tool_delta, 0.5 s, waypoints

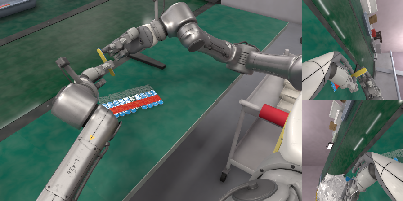R -123 413 721, -69 0 -73, -57 62 54, 12, tips 16 31 123, 18 71 124, 7 47 80, -11 44 71. L -121 441 686, 56 -7 83, 61 -64 -46, 2, tips 18 -39 123, 18 -66 124, 7 -48 69, -11 -46 62. Camera 666, 0 64 77, 100 0 0

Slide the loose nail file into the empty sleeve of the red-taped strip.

R500500500500500500499t500500500i500500500m500500500r499500500 L499500500500500500498t499495497i501505497m500500500r500500500
